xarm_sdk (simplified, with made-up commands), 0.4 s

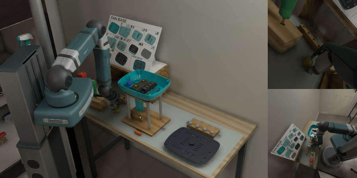R 160 435 32, 0 0 -100, 26 97 0, 23, tips 15 21 125, 15 74 125, 6 44 74. Base. Camera 659 -1098 1194, -20 82 -54, 98 19 -7
arm.set_servo_cartesian([160.4, 434.5, 32.3, -179.9, 0.1, 165.2])
arm.set_gripper_position(200)
arm.move_thumb(15.3, 21.2, 124.6)
arm.move_index(15.1, 73.8, 125.3)
arm.move_middle(6.3, 43.7, 73.8)
base.move(0.0, 0.0, 0.0)

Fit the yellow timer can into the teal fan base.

arm.set_servo_cartesian([160.4, 434.8, 26.2, -180.0, 0.0, 165.2])
arm.set_gripper_position(108)
arm.move_thumb(15.3, 26.6, 124.6)
arm.move_index(15.2, 67.0, 125.4)
arm.move_middle(6.3, 43.7, 74.0)
